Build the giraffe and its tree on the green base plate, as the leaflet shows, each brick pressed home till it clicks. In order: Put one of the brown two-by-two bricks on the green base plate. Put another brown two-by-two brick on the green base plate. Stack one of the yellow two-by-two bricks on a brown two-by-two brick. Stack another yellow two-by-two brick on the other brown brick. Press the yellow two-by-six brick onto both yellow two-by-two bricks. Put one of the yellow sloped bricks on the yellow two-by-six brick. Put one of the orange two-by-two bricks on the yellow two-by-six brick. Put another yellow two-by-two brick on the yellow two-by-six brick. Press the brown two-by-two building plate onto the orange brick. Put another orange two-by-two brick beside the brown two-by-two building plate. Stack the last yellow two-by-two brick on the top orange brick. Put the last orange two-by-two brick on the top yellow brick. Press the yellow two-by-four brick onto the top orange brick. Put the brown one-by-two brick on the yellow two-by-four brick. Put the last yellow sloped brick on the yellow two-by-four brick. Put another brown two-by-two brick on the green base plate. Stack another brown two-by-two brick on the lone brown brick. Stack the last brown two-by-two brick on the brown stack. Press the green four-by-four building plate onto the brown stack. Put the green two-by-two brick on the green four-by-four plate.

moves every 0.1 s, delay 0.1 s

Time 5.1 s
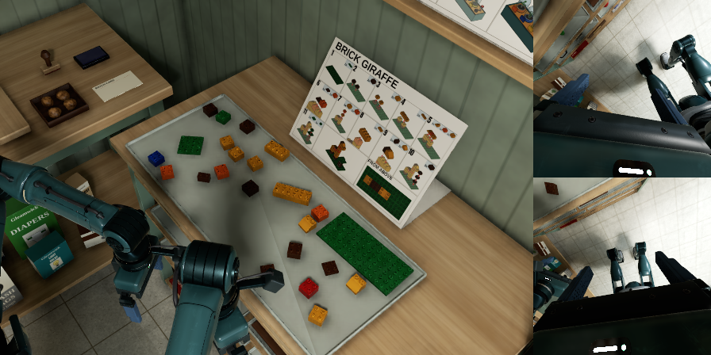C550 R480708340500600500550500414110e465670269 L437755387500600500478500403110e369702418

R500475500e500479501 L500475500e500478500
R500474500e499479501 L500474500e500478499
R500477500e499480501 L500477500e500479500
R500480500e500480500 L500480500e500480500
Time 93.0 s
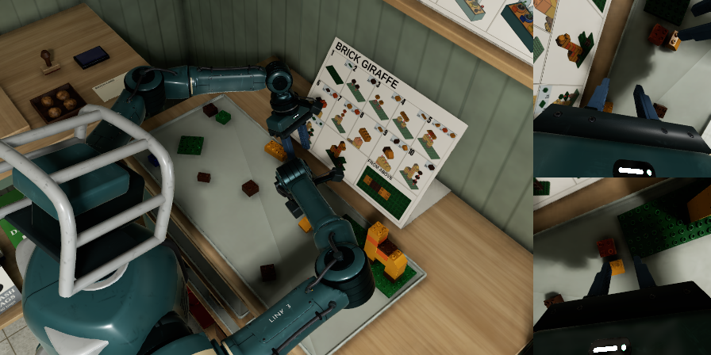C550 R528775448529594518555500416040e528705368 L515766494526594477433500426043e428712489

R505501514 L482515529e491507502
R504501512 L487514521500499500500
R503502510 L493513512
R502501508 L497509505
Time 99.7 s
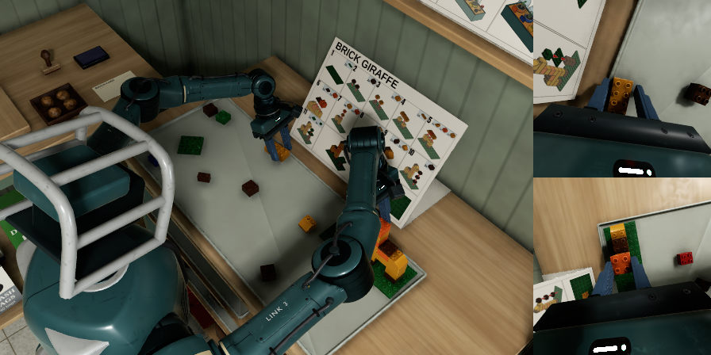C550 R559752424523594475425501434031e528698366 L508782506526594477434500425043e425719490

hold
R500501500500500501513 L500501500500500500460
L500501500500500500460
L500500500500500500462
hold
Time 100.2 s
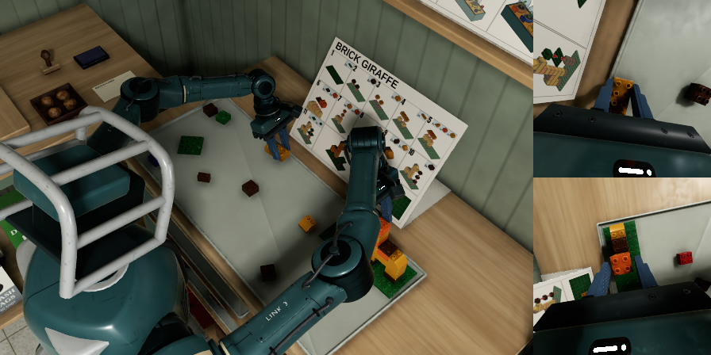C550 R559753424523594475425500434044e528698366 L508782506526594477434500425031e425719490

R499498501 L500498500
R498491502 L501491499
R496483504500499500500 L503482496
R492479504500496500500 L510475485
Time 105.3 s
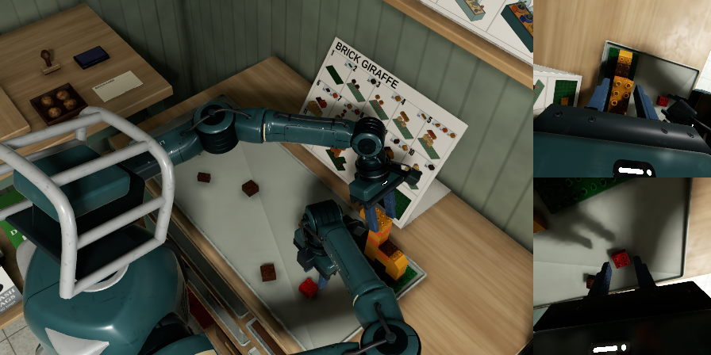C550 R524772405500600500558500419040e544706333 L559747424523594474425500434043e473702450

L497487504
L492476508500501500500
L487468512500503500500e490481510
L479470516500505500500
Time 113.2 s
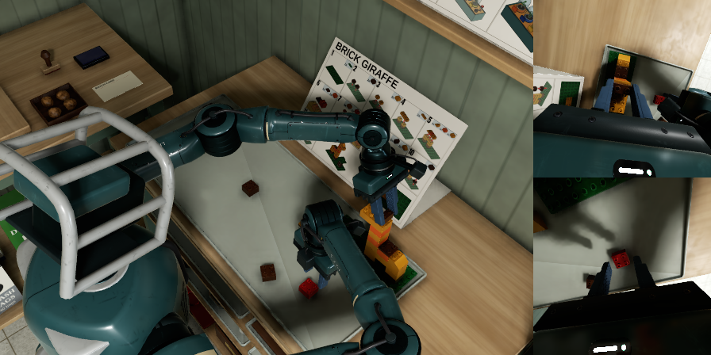C550 R524772405500600500558500419040e544706333 L560741423522594474425500434030e474700446

L500501500
hold
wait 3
L501501498
L502501496500501500500
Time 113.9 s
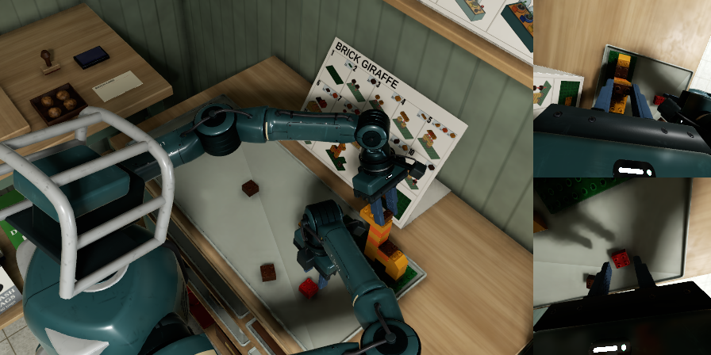C550 R524772405500600500558500419040e544706333 L560741423523594474425500434030e474700447

L502502496
L501504499
L500507500e500498501
L500510500e500501502
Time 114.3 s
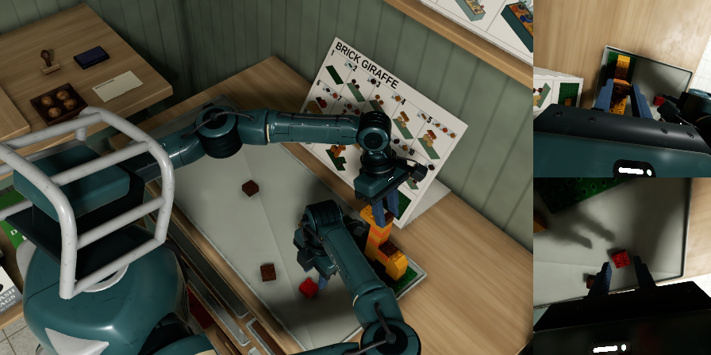C550 R524772405500600500558500419040e544706333 L560742422522594474425500434030e474701446

L501508500
hold
L500504500
L500501500
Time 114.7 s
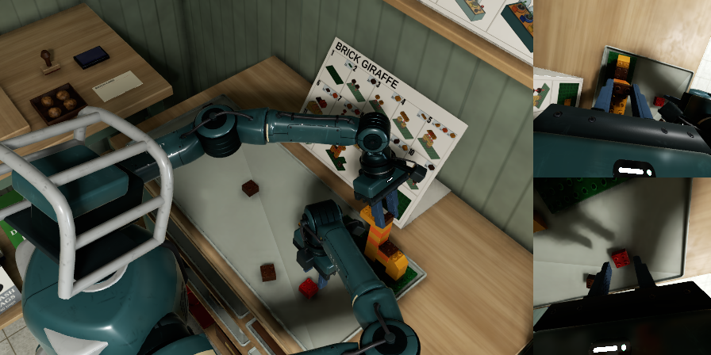C550 R524772405500600500558500419040e544706333 L560742422523594474425500434030e474700446

L500501501
hold
hold
hold
L500500500501500500513
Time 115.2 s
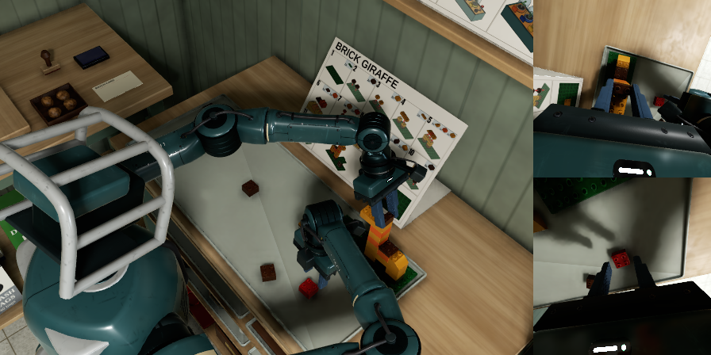C550 R524772405500600500558500419040e544706333 L560742422523594474425500434030e474700446

hold
L500500500500500500500
hold
L499495502
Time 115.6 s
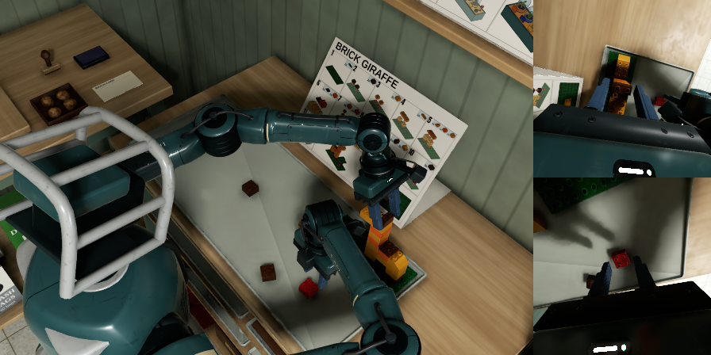C550 R524772405500600500558500419040e544706333 L560743422523594474425500434043e474700446

L497486504
L492478510500497500500
L486474517500492500500
L480479527500487500500
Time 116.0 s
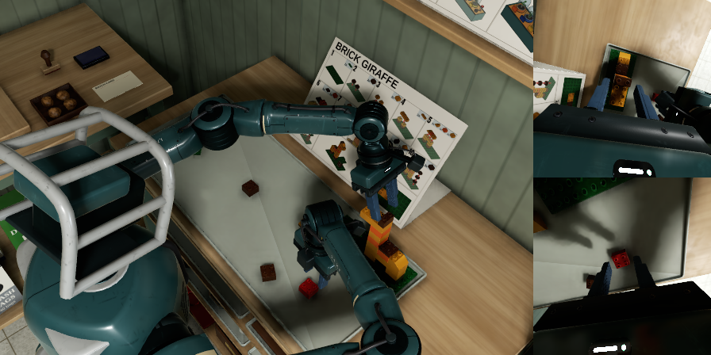C550 R524772405500600500558500419040e544706333 L558736425523594475427500432043e473697448

L473491536500482500500e469486541
R500501503 L470503540499478500500e463490543
R500501509 L468510542499476500500e461494540
R499501514 L468514542500474501500e461496534
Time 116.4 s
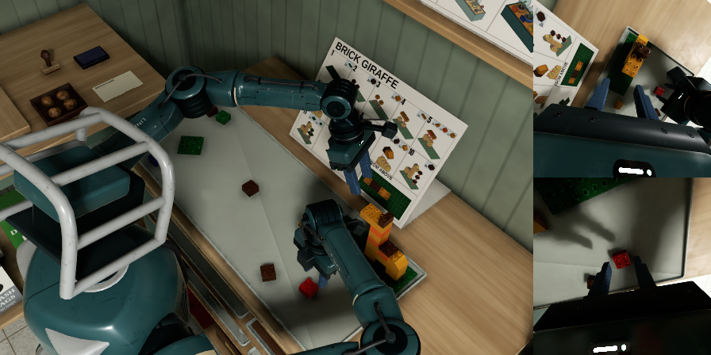C550 R524772406500600500558500419040e543706335 L544734443531594484454500411043e455691469

R499501516 L468515542500472501500e462497529
R499502519 L468514542500471500500e463497524
R499503524 L467514543500469500500e464497520
R498503527 L467514543500468501500e467498516
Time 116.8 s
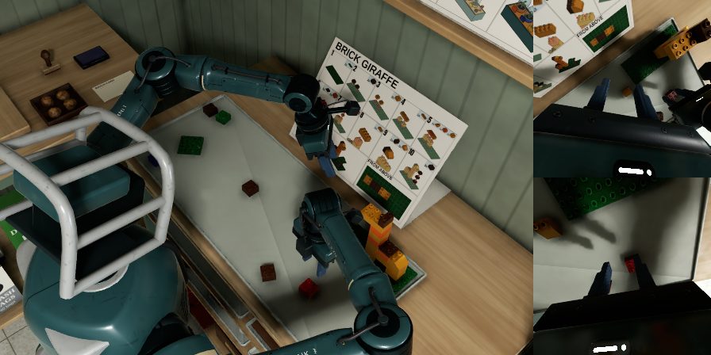C550 R524773414500600500558500419040e542706341 L532740460535594497491500400043e442690478

R498502529 L467514543499467501500e470498513
R499502530 L467514542500466500500
R499503531 L466514542500466500500
R498503530 L466514542500466501500
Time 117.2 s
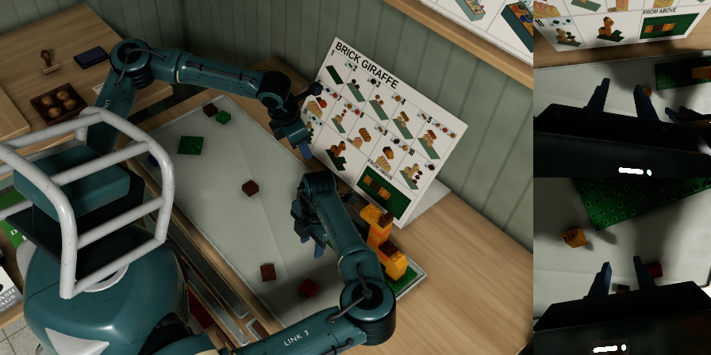C550 R523774428500600499558500419040e537709355 L516747481531594516546500411043e425690486

R498502528 L465514543500465501500e479502506
R498502526 L465514543500465500500e480502505
R499502524 L465514542500465500500e482505505
R499502521 L465514542500466500500e485505504
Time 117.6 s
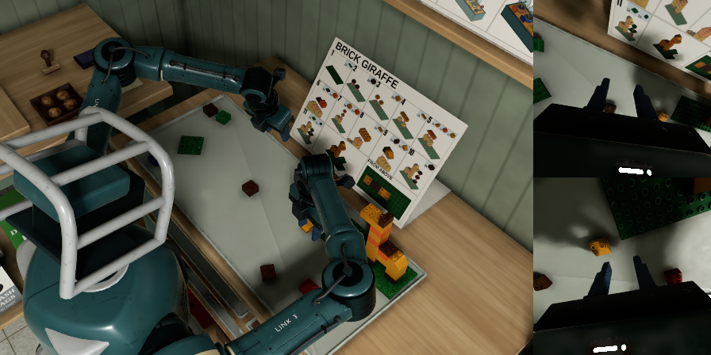C550 R523775440500600499558500419040e530711366 L500753499519594529585499447043e416692488

R499502518 L465514541500467501500
R499501515 L465513541501467501500
R500501511 L464514540501468500500
R500501509 L464514540500469500500
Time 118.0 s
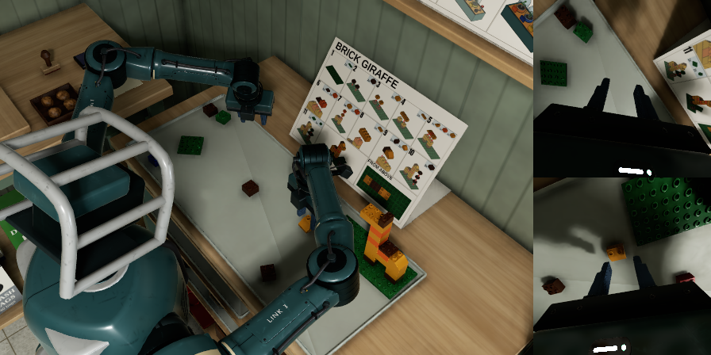C550 R522776446500600499558500419040e525712372 L485759517502594534600500494043e410695490

R500501507 L465514540500470500500
R499500505 L465514540500472500500
R500500502 L465514539501474500500
L466514538501476501500
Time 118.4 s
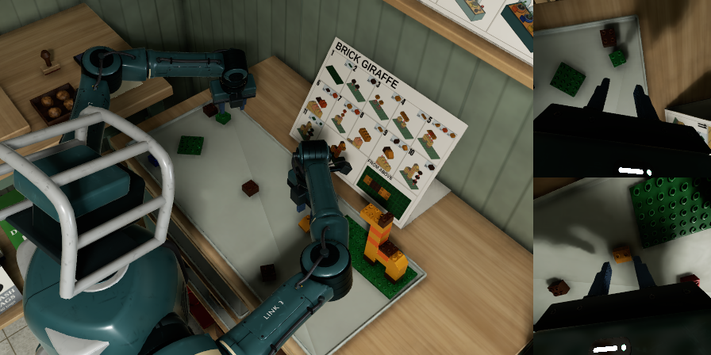C550 R522776448500600500558500419040e523713374 L471764533489594532595500532043e408699491

L469513535500480501500
L474513530500484500500
L479513524501488500500
L486511516501493500500
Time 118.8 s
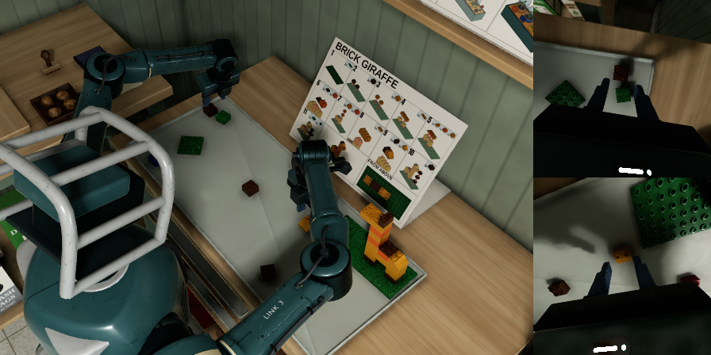C550 R522776449500600500558500419040e523713374 L458771548480594527580500560043e408705492

L494509507
L499507502
L500503501500500500500
hold
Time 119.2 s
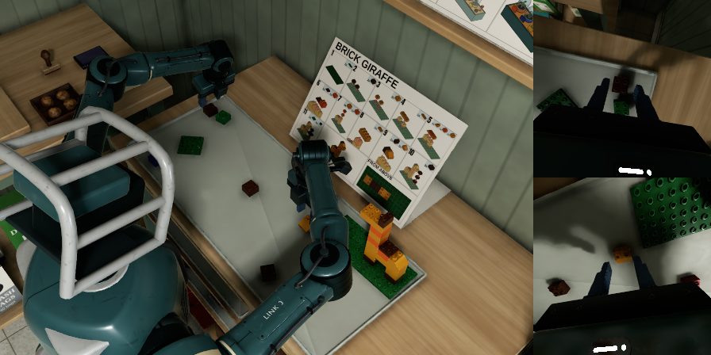C550 R522776448500600500558500419040e523713374 L456774550479594527579500561043e408706492

hold
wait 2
R500507500500499500500
R500514500
R500517500
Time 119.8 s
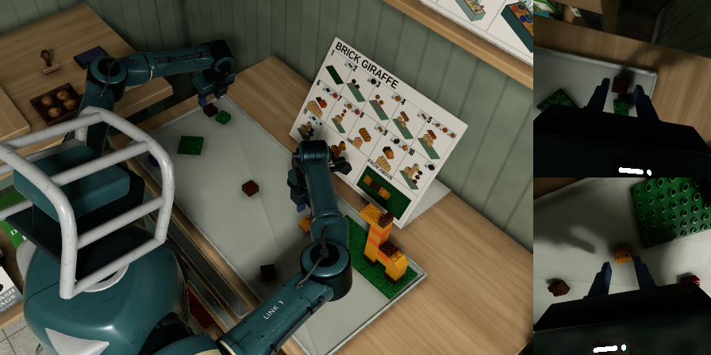C550 R522777448500600500559500419040e523713374 L456774550479594527579500562043e409706492

R500515500
R500511500
R500507500
hold
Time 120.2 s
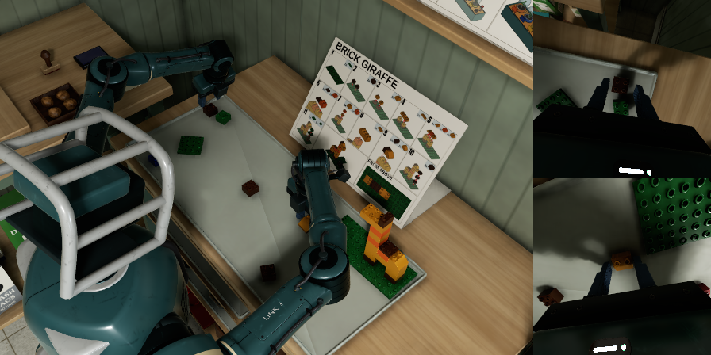C550 R522783449500600500559500419040e523717375 L456774550479594527579500562043e409706492

hold
hold
R501500500500500500461
hold
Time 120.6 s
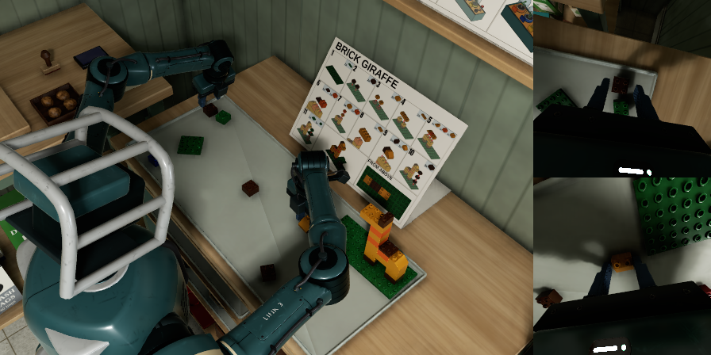C550 R522784449500600500559500419039e523717375 L456774550479594527579500562043e409706492

hold
hold
R499495500
R499487500
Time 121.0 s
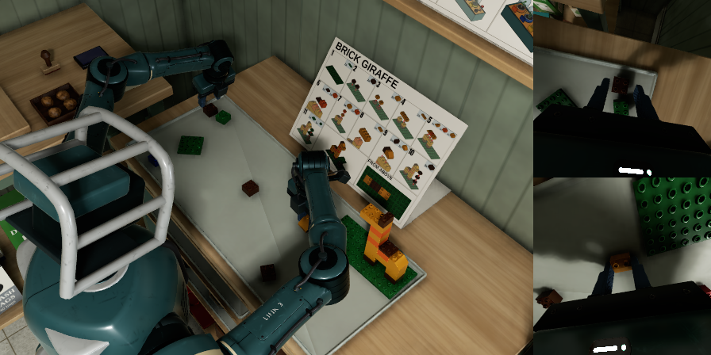C550 R522784448500600500559500419031e523717375 L456774550479594527579500562043e409706492

R500474500500504500500
R501462500500511500500
R500454500500519500500
R501450499500528500500
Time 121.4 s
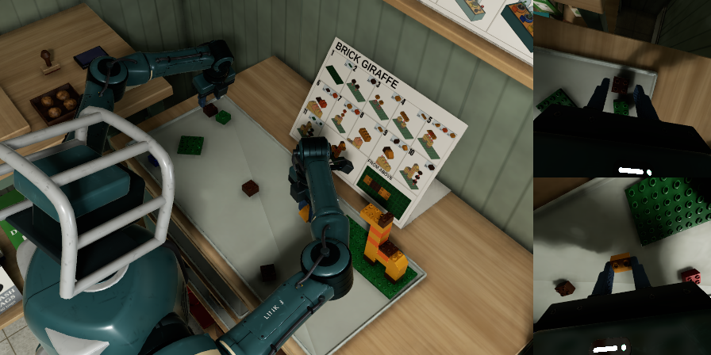C550 R522771448500600500549500413031e523712374 L456774550479594527579500562043e409706492

R505451497500534500500
R512454493499536500500
R521460488499538500500
R530469482500540500500e509480483
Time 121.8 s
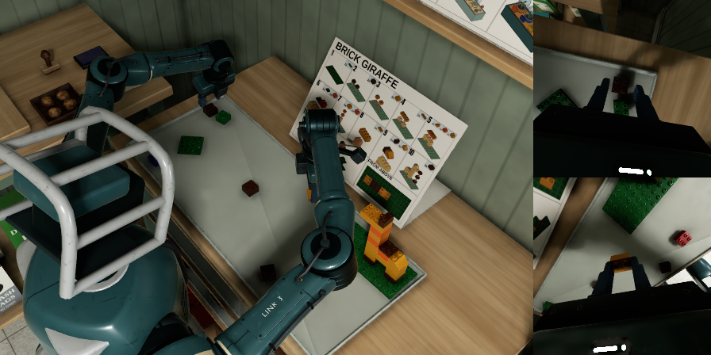C550 R526750446500600500500500400031e523700372 L456774550479594527579500562043e409706492

R538478477500540500500
R542484475500538500500
R541489475500533500500
R538492477499528500500
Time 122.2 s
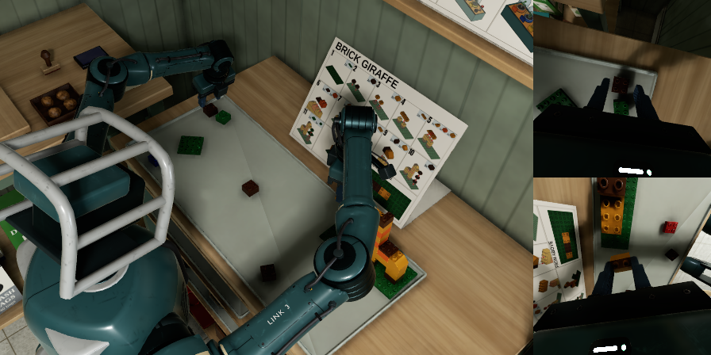C550 R545740435500600500440500420031e530693361 L456774550479594527579500562043e409707492

R532498480499520500500
R524505485500511500500 L500501500
R514510490500505500500
R507511495
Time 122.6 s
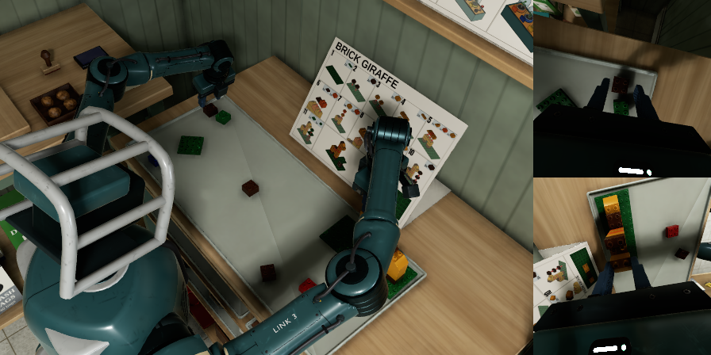C550 R555741428500600500425500434031e532694358 L456774550479594527579500562043e409707492

R502507499
R500503500
hold
hold
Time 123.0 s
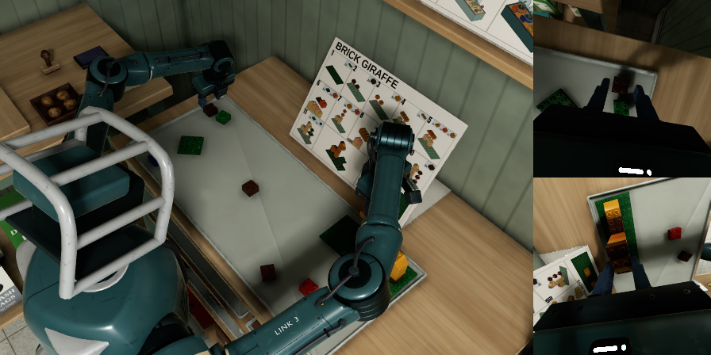C550 R556743427500600500425500434031e534695356 L456774550479594527579500562043e409707492

hold
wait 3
R501501499 L500506500500499500500
R502500499 L500513499
R503500498 L500516499500499500500
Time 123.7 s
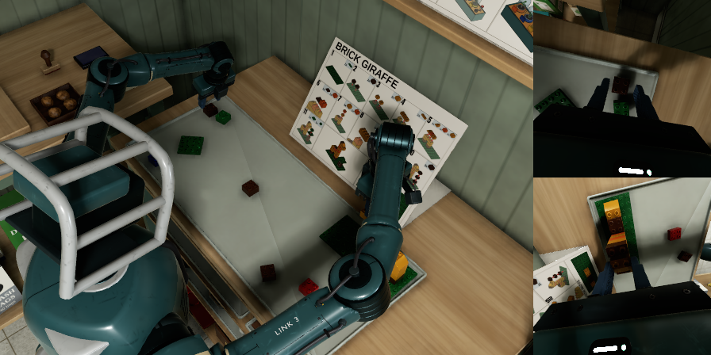C550 R556743427500600500425500434031e534695356 L456777550479594526578500562043e409708492

R503501498 L500514500
R502502498 L500510500
R501504499 L500506500
R500508500 L500504500
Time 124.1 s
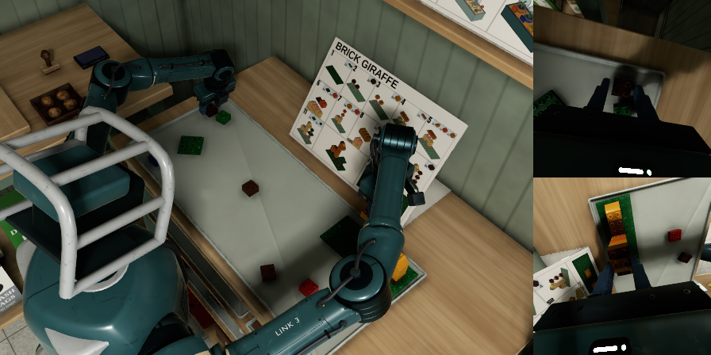C550 R557743426500600500425500434031e534695356 L456782550479594526578500563043e410710492

R499512501
R499513500
R499510500
R500505500
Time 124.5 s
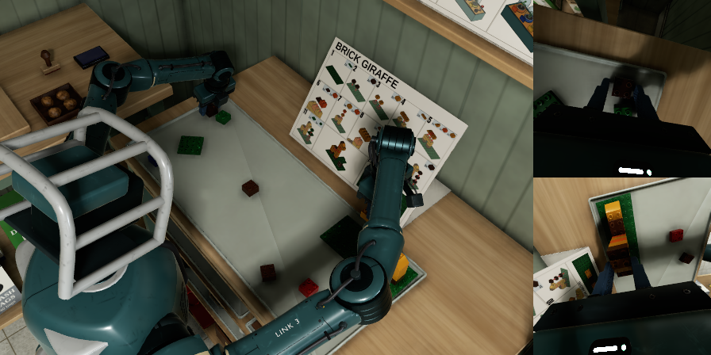C550 R557744427501600501425501434031e534696355 L456782550479594527578500563043e410710492

R500501500
R499500500
hold
hold
hold
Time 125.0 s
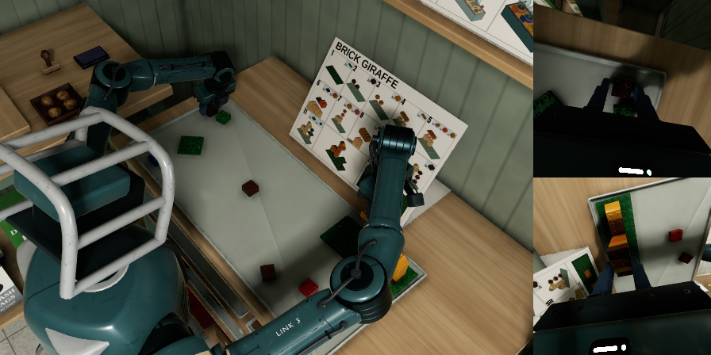C550 R557744427500600500425500434031e534696356 L456782550479594526578500563043e410710492

R500500500500500500513 L500500500500500500460
L500500500500500500460
L500500500500500500461
hold
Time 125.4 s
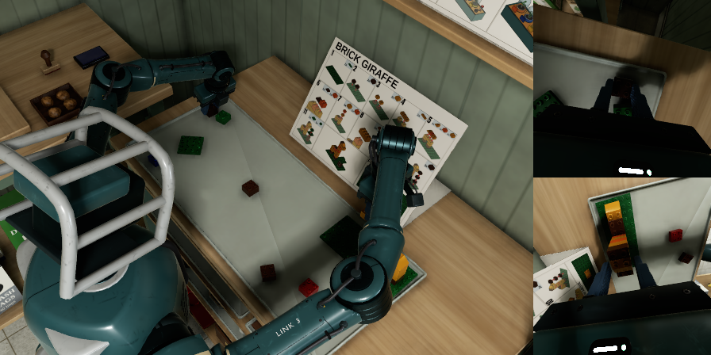C550 R557744427500600500425500434044e534696355 L456782550479594526578500563030e410710492

R500499500 L500498500e501497500
R500492500 L500490500e501492500
R499485500 L501481499500501500500
R496481499500499500500 L505473494500505500500
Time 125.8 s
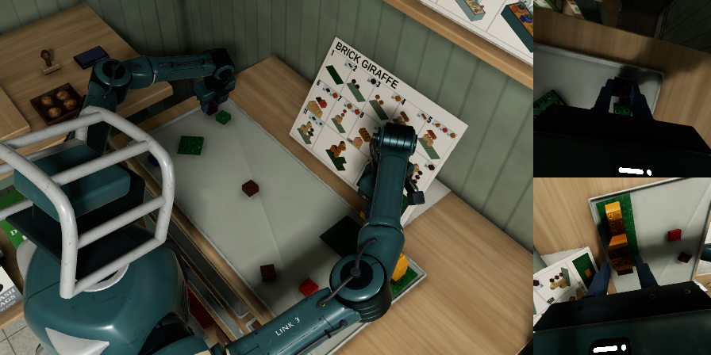C550 R557741427500600500425500434044e534694356 L456778550479594527578500562030e409707492

R493481498499497499500 L512470487500511500500
R488486497499495498500 L522477476500518500500
R483491496498493498500 L530487467500524500500
R477499494498491498500 L535496461500529500500e498493499
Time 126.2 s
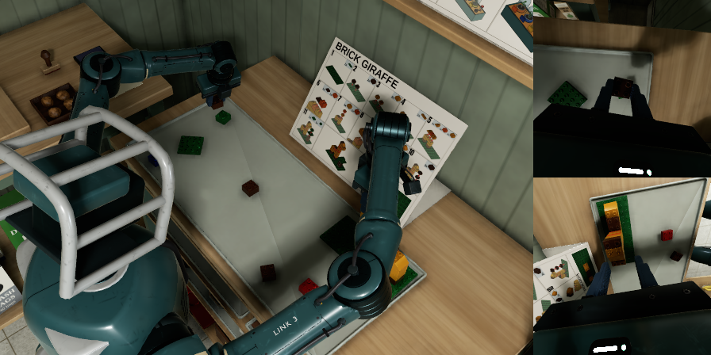C550 R553735426502600499428501430044e533691355 L463768542485594531589500545030e406703492

R471507493497489498500 L537501459499532500500e502494499
R468514492497486497500 L537503458499535500500e504498500
R466518492497483496500 L537503458499536500500e505499500
R466520491497482495500 L537503457499538500500e507497499
